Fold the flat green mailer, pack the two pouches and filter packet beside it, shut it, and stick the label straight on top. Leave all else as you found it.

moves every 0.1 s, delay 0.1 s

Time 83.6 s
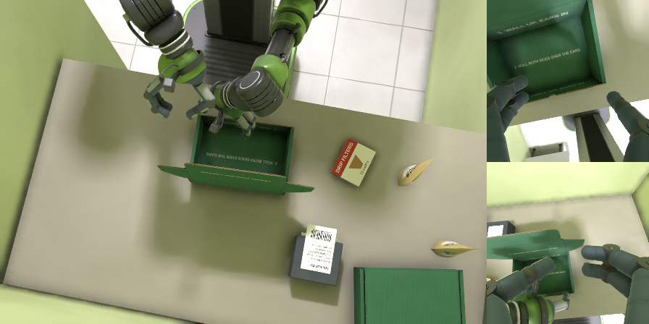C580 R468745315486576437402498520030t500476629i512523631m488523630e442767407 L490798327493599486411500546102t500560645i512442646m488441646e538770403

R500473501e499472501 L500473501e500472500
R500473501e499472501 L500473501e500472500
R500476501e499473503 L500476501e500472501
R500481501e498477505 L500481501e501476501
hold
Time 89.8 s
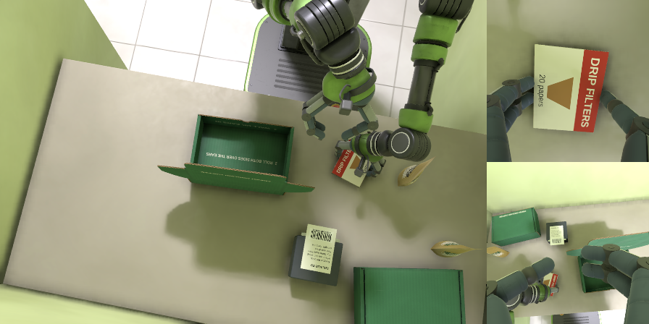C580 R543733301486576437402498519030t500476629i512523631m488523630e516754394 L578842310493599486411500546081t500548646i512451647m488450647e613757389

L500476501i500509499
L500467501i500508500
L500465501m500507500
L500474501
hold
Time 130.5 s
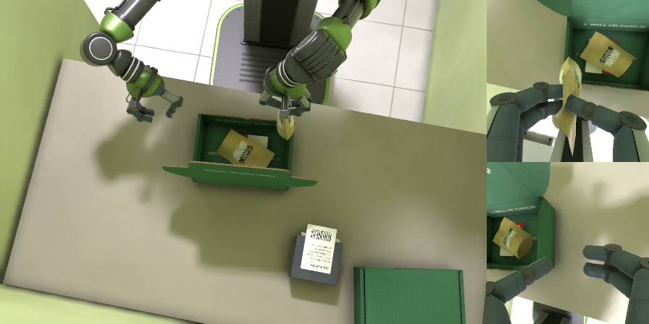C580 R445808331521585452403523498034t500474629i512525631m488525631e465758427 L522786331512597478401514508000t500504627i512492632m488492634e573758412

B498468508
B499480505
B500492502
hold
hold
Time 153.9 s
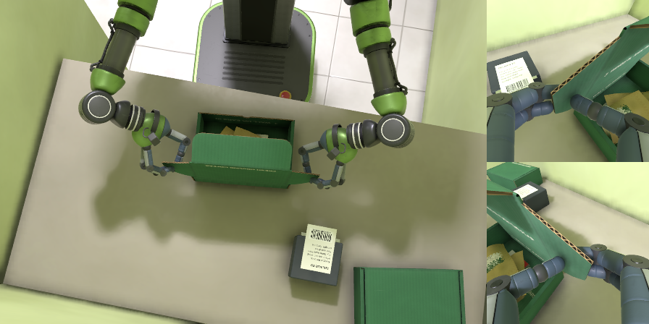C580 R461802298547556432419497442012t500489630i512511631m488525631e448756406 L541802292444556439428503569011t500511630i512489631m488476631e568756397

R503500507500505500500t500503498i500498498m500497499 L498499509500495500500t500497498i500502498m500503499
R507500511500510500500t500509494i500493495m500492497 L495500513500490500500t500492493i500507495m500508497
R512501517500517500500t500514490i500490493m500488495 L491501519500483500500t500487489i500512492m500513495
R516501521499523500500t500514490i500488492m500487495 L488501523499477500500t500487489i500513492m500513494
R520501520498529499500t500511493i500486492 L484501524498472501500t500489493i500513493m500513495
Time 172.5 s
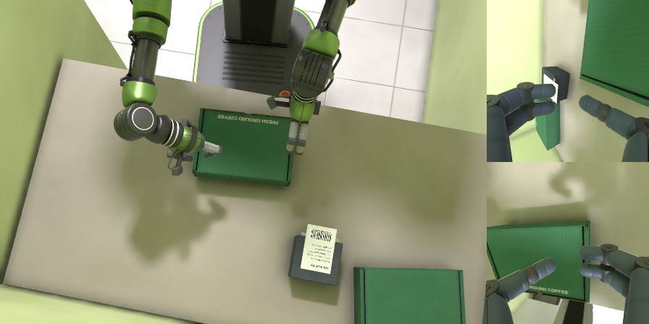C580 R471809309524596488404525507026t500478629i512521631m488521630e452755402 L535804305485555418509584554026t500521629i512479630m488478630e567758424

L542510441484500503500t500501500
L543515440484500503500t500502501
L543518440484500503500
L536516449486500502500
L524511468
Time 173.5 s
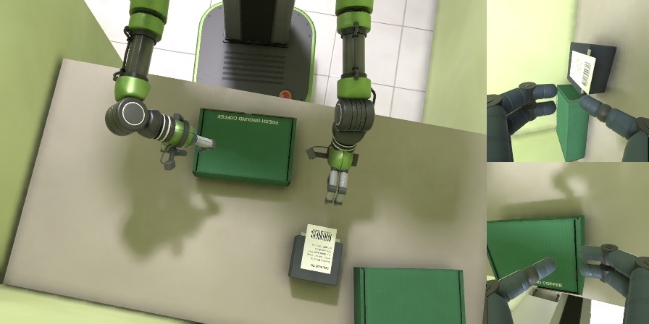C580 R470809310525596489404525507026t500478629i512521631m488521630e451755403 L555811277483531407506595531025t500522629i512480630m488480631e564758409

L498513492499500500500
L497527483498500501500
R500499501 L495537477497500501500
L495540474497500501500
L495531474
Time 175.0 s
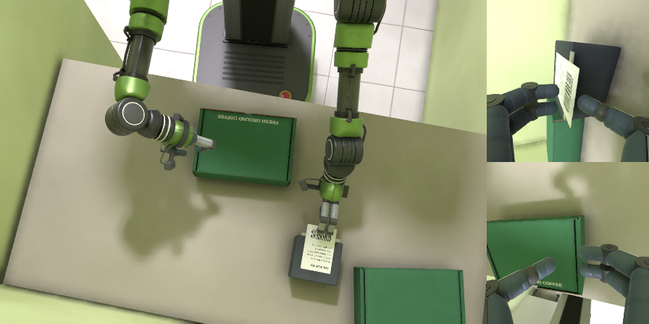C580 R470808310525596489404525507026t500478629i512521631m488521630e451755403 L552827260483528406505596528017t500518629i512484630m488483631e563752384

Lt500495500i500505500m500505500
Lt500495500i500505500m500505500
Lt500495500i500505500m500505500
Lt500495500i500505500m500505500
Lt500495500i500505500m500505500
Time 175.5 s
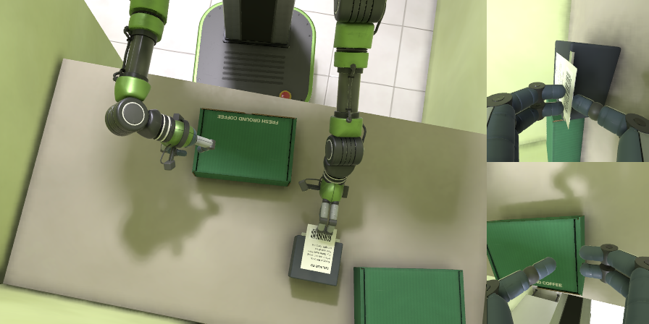C580 R470808310525596489404525507026t500478629i512521631m488521630e451755403 L552827260483528406505596528004t500511629i512490630m488490631e563752384

Lt500495500i500505500m500505500
Lt500499499i500501499m500501499
L500496504t500493495i500505497m500505496
L501493507t500487489i500510493m500510493
L502490513t500483486i500513492m500513492
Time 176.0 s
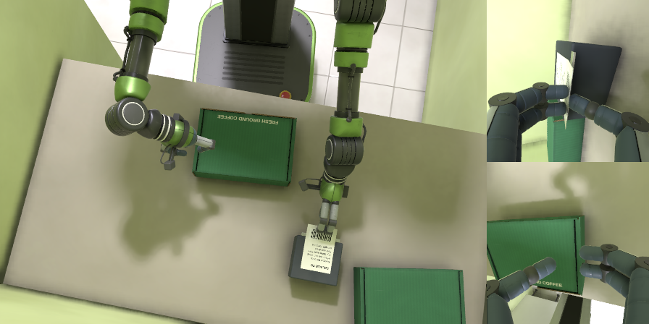C580 R470809310525596489404525507026t500478629i512521631m488521630e451755403 L552826260483528406505596528000t500507628i512493630m488493630e564753385

L503486516t500485488
L504482517t500486490
L504478517t500487491m500513493
L504474518
L503470519
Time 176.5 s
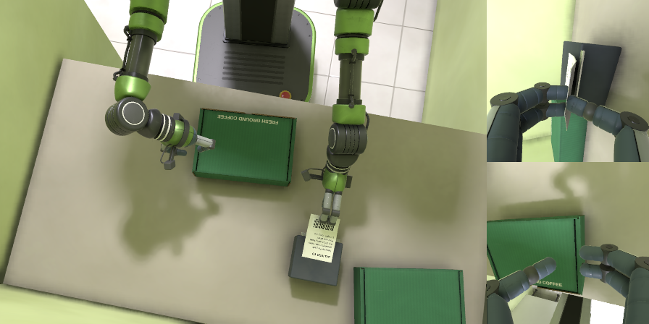C580 R470808310525596489404525507026t500478629i512521631m488521630e451755403 L554819267483528406505596528000t500505627i512494629m488494630e564756396

L503465519
L503460519
L503453517
L503450514
L502460510
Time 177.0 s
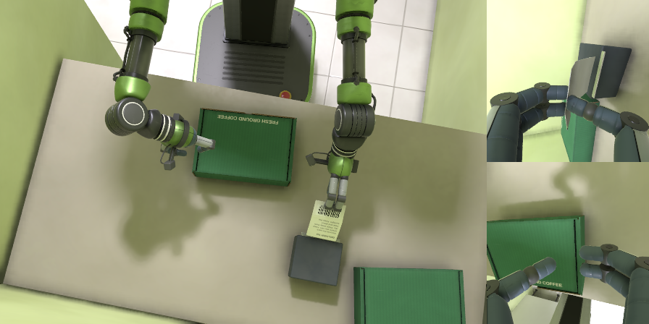C580 R470808310525596489404525507026t500478629i512521631m488521630e451755403 L555803274483528406505596528000t500505627i512494629m488494630e564758407

hold
hold
L500497501
hold
hold
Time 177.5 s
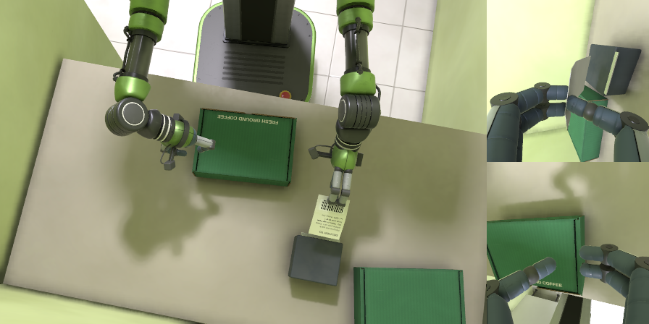C580 R470808310525596489404525507026t500478629i512521631m488521630e451755403 L555797275483528406505596528000t500505627i512494629m488494630e564758409

hold
hold
L500498501t500488492i500512493m500513492
hold
hold
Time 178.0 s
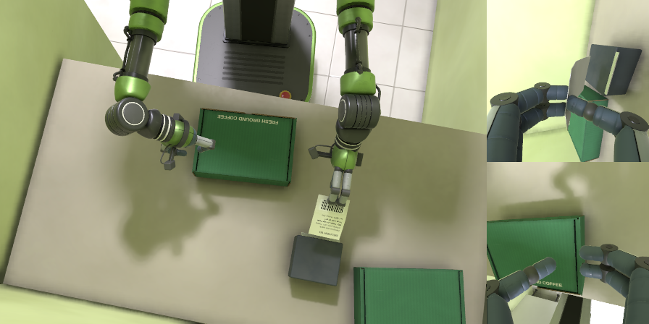C580 R470808310525596489404525507026t500478629i512521631m488521630e451755403 L555797275483528406505596528000t500505627i512495629m488494630e564758409

hold
R499499501 L484500517500499500500
L467501533
R498499502 L454502546500498500500
L449502550500498500500
L448502551501498500500
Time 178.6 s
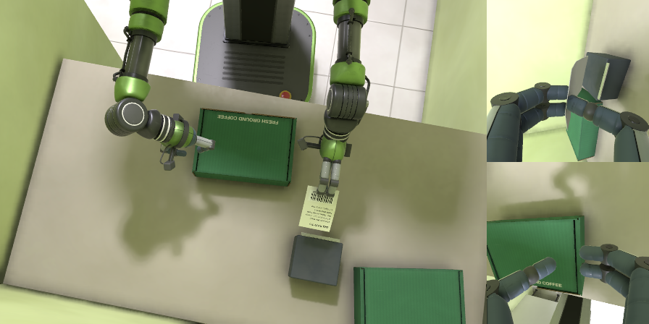C580 R470808310525596489404525507026t500478629i512521631m488521630e451755403 L545797284484528405504596528000t500505627i512495629m488494630e565758419

L448502550501498500500
L449502550501498500500
L449503550501498500500
L449502551501498500500
L449502551501498500500
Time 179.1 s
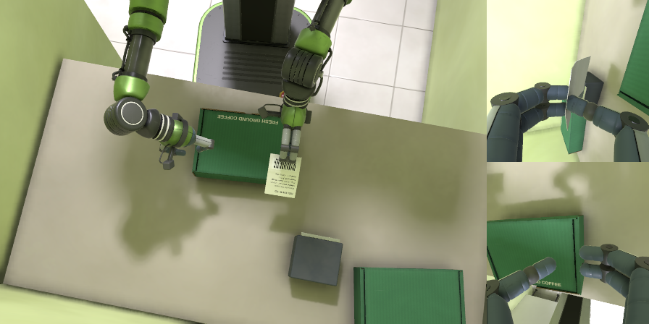C580 R470808310525596489404525507026t500478629i512521631m488521630e451755403 L523799304488530405504595530000t500505627i512495629m488494630e571757427

L449502551501498500500
L451502548
L465501535500499500500
Lt500488493i500512492m500513491
L493500508
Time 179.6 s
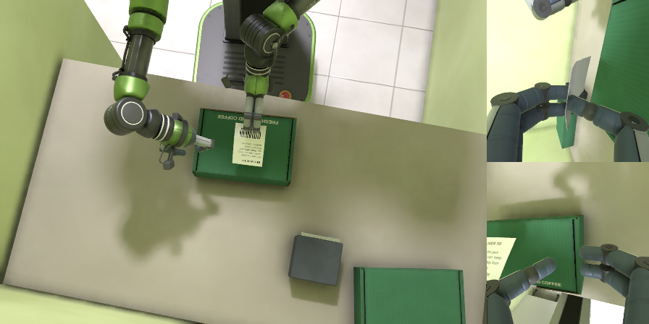C580 R470808310525596489404525507026t500478629i512521631m488521630e451755403 L504799322491531405503595531000t500505627i512495629m488494630e575757424

hold
hold
hold
hold
hold
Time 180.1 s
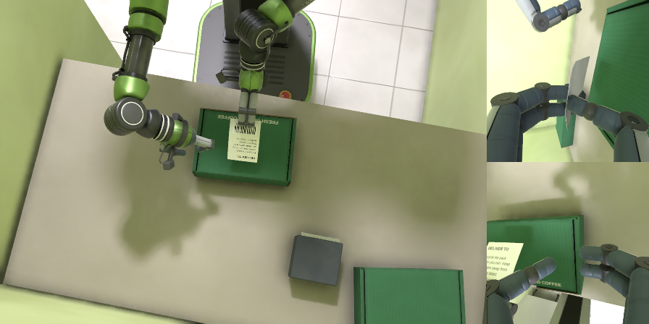C580 R470808310525596489404525507026t500478629i512521631m488521630e451755403 L503800323491531405503595531000t500506627i512495629m488494630e575757424

hold
R501499502
hold
hold
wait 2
R519503497501500499500 L501512501
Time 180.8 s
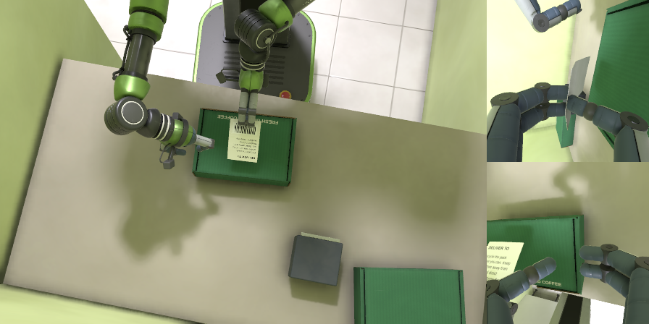C580 R470808310525596489404525507026t500478629i512521631m488521630e451755403 L503800322490531405503595531000t500506627i512495629m488494630e575757424

R537506494502500497500 L501525502501500500500
R552508492503500496500 L501532503503500500500
R558509491503500496500 L501532504507500499500
R559510491503500496500 L501528505514500498500
R559510491503500496500 L501524506521500497500
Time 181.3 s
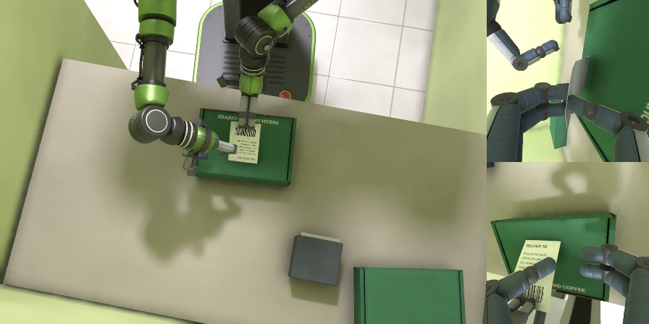C580 R489812307529596493405529508026t500478629i512521631m488521630e455754399 L503811323491537408504593537000t500506627i512495629m488494630e573757423

R558510491502500496500 L501521506527500497500
R556510493502500496500 L500517505532500496500
R545513496502500496500 L500514503534501496500
R531517499 L499512500536501496500
R517521503 L499509498536500496500
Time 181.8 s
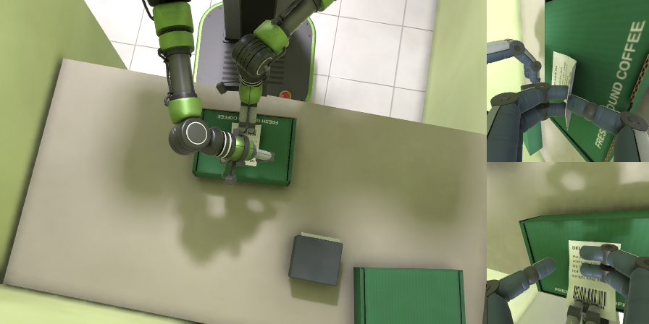C580 R509817305533594497406533509026t500478629i512521631m488521630e460752392 L504819325493573432508569572000t500506627i512495629m488494630e564758415

R508522505 L499505497534500496500
R503516505 L499501498525500497500t500489494i500512491m500514490
R501509504
hold
hold
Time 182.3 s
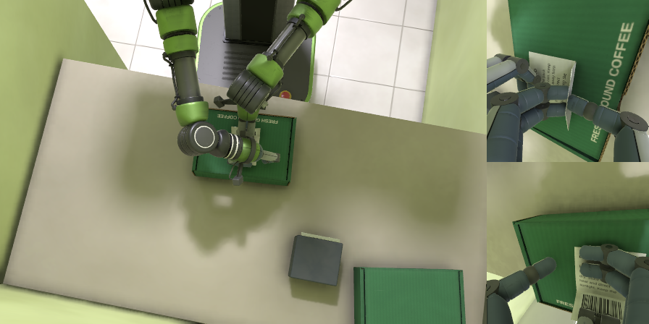C580 R511823306534594497406534509026t500478629i512521631m488521630e461752392 L503821325496591458509542590000t500506628i512495629m488494630e555757402

hold
hold
hold
hold
hold
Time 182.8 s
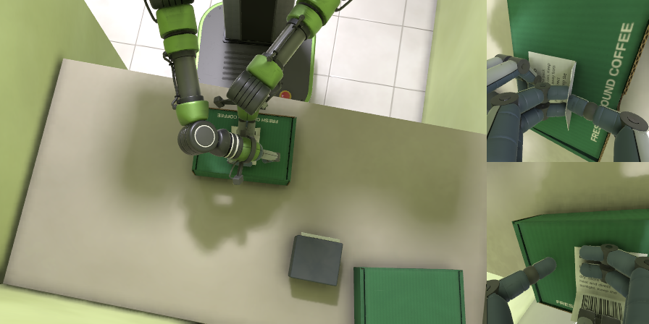C580 R511823306534594497406534509026t500478629i512521631m488521630e461752392 L503821325496591458509542590000t500506628i512495629m488494630e555757402

L499499501500499500500
R500500502 L499500501500497500500
R500504502 L498500501
R500507502 Lt500491495i500510493m500511492
Lt500497499i500503498m500504498
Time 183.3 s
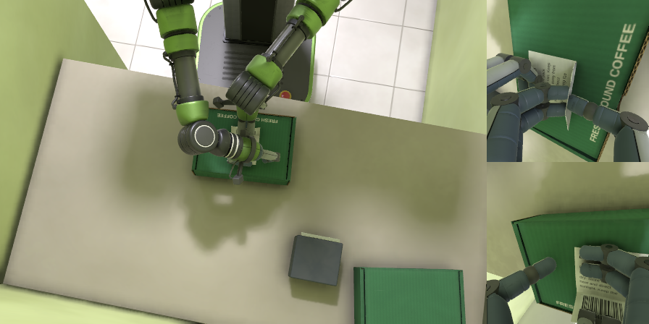C580 R511824307534594497406534509026t500478629i512521630m488521630e461752391 L503821325497591458507542590000t500506628i512495629m488494630e554757402

Lt500501500i500499500m500499500
Lt500502500i500498500m500498500
Ri500500501 Lt500504500i500497500m500497500
Rm500501501 Lt500505500i500496500m500496500
Lt500515501i500488500m500488500
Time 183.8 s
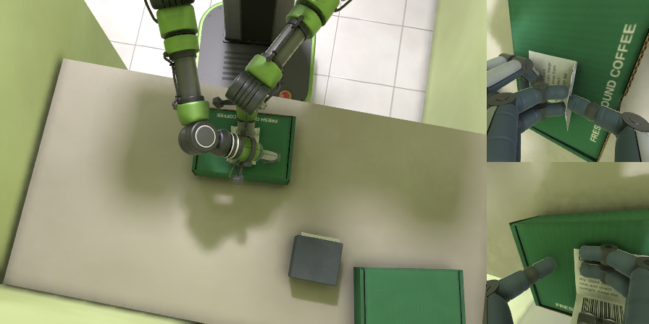C580 R511824307533594496406533509025t500478629i512521630m488520630e461752391 L503821325497591458507542590000t500508627i512491630m488491630e554756402

L500499501t500518502i500488501m500488500
Rm500501501 Lt500519502
Ri500501501m500501501 Lt500514502
Lt500508501
Li500499500
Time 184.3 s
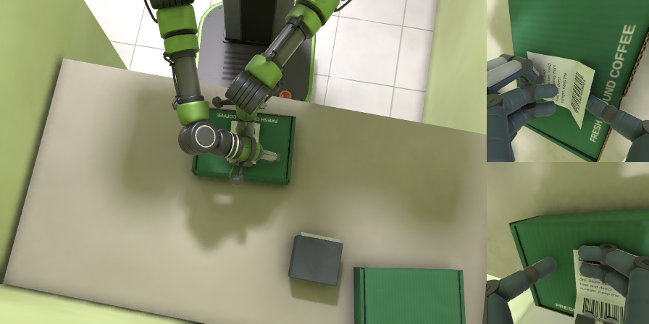C580 R511824307533594496406533509025t500478629i512520630m488521631e461752391 L503821325497591458507542590033t500529629i512480630m488479630e554757402

Ri500502501m500501501 Lt500500501
L501500502t500498501
L501501504t500496500
L501502505t500495500
L501502506t500495500
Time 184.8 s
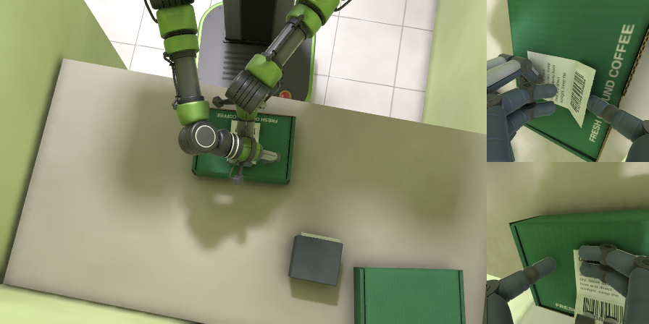C580 R511824307533594496406533509025t500478629i512520631m488521631e461752391 L503822325497591458507542590032t500528630i512479630m488479630e554757402

L501501506t500495500
Ri500502501 L501501507t500496500
L501501511498500500500t500497499
L502500516497500501500t500498499
L502499522495500501500
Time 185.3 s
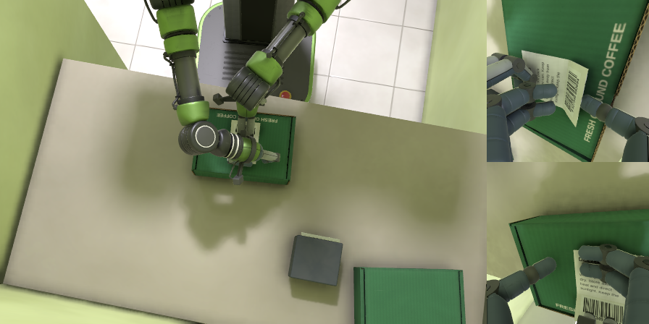C580 R511824307533594497406533510025t500478629i512520631m488521631e461752391 L503823328497590456507544590025t500521630i512479630m488479630e556757405

Ri500503501 L503498523495500501500
L502498518
L501499510497500500500t500501500
hold
hold
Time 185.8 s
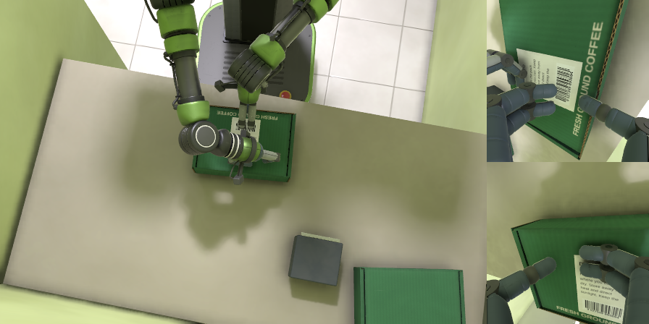C580 R511824307533594496406533509026t500478629i512521631m488521631e461752391 L504822334496588452506548587025t500521629i512479630m488479630e560758411

L500500500500500500500
hold
L501501507497501500500
Ri500502501 L503503519492502501500
L504508525488502502500
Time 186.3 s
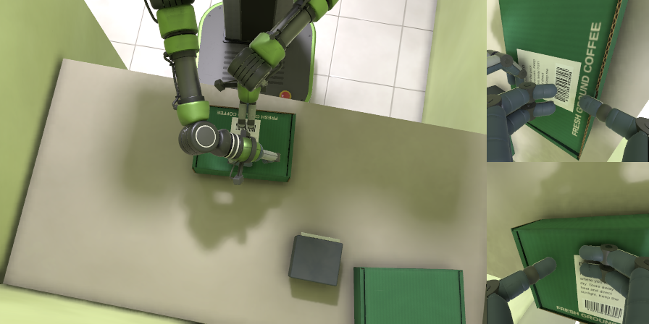C580 R511824307533594496406533509026t500478629i512521631m488521631e461752391 L504823336496586449507551586026t500522629i512479630m488479630e562758413

L504513522486502502500
R501503506 L503518514487501502500
R501503514499500499500 L501522507488501501500
R502504523i500501500 L501520503491501501500
R502504528498500499500 L500513502
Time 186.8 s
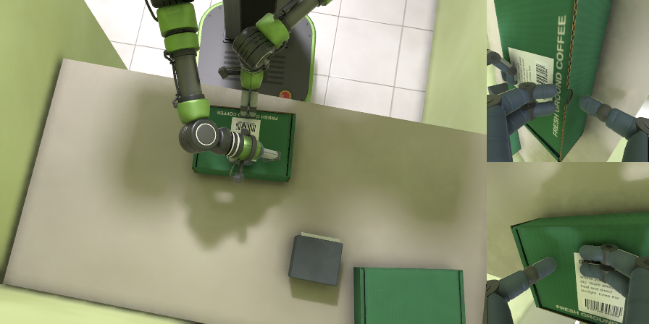C580 R511824309533594495406533509026t500478629i512521631m488521631e460753394 L505829341494576435508565576026t500522629i512479630m488479630e570758420

R502505531
R503505531498500499500 Li500500501
R503505530 Lm500501501
R503505529i500501501 Lm500502501
R503505528 Li500502501
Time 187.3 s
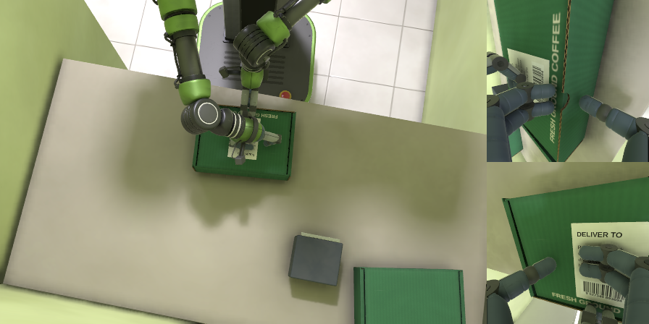C580 R512825319533594493406533508025t500478629i512521630m488520631e459756404 L505830341493574433508567574027t500522629i512478630m488477630e570758421

R503505528 Lm500503500
R502505524m500503501
Li500502501
R500496510499501500500 L501495504i500503501m500504500
R499481507496501502500 L502482512
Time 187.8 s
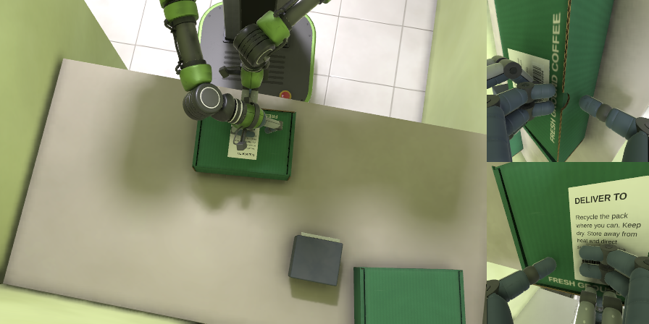C580 R513825327533594493406533508026t500478629i512521631m488520630e458757413 L505830342493574433508567574027t500522629i512478631m488477631e571758421

R488468507494501504500t500491500i500510500m500512500 L512471517t500509500i500493500m500494500
R470459510492501506500t500483508i500517507m500517507 L529466517t500517508i500483507m500484507
R452459515491501507500i500515507m500514507 L550467515t500516508m500484507
R439460518491501507500t500490507 L565470511m500488506
R432461518491501507500 L574472509i500495502m500494503
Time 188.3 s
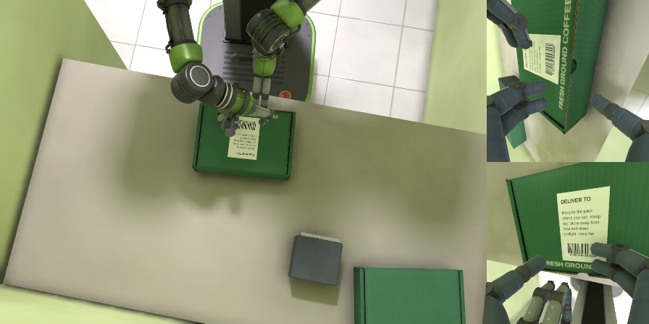C580 R500811330525595482404527506058t500462637i512537638m488538638e454758426 L518818348493575434508566574056t500538637i512464638m488465637e581755432

R428462518491501508500i500501501 L577473507
R427463518491501508500 L578473507
R427463519491501508500 L579473508
R439469516493501507500 L565477507
R461480511 L541486506
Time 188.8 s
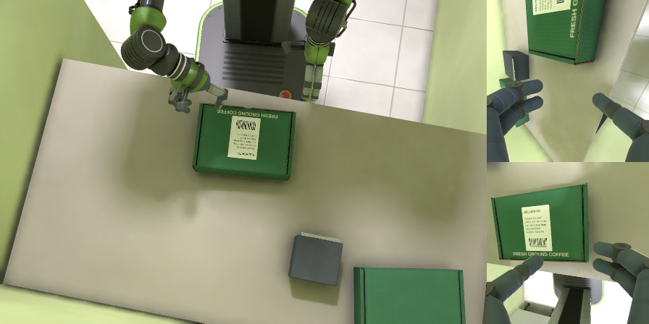C580 R471796336516594469402519504060t500461638i512538639m488538638e456757439 L549807351492575434508566574060t500539637i512462639m488462639e577748456

R481491505 L519494503
hold
R498500500
hold
hold
